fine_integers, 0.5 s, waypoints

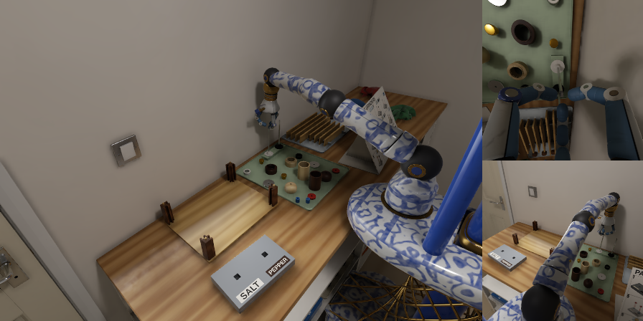R 719 -59 181, 10 -1 -100, 87 -49 9, 19, tips 0 -18 133, 15 9 132, -15 9 132. Base. Camera -47 884 812, 59 -57 -56, -72 -69 -6
71865,-5880,18054,26564,15621,1180,1939,0,-1781,13254,1536,867,13218,-1538,864,13220,0,0,0

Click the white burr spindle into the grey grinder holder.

71837,-5894,9601,26852,15791,503,1948,0,-1849,13283,1579,914,13182,-1580,911,13183,5,3,1
